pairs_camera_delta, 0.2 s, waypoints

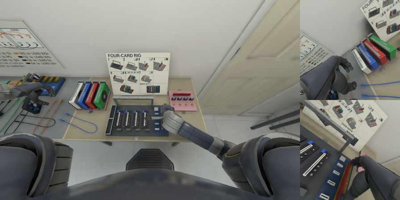R 81 104 630, 0 54 84, 5 -84 54, 96, tips 15 -14 121, 21 105 124, 4 105 125, -12 107 122, -28 104 102. L -531 -6 525, 0 54 84, 0 84 -54, 37, tips 15 -21 124, 24 -73 125, 7 -73 125, -10 -40 66, -22 -39 60. Base. Head 0 57. Camera 647, 0 -54 -84

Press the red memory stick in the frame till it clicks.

R: position x=+1 y=+6 z=+8 rotation rx=-0.2 ry=+0.1 rz=-0.1 grip=-1 thumb thumb_x=+0 thumb_y=+13 thumb_z=+4 index index_x=+0 index_y=-4 index_z=+1 middle middle_x=+0 middle_y=-2 middle_z=+0 ring ring_x=+0 ring_y=+0 ring_z=+0 little little_x=+1 little_y=+0 little_z=+0 | L: position x=+0 y=+0 z=+0 grip=+1 thumb thumb_x=+0 thumb_y=+0 thumb_z=+0 index index_x=+0 index_y=+0 index_z=+0 middle middle_x=+0 middle_y=+0 middle_z=+0 ring ring_x=+0 ring_y=+0 ring_z=+0 little little_x=+0 little_y=+0 little_z=+0 | base forward=+0 left=+0 turn_left=+0.0 | head pan=-0.1 tilt=-0.1
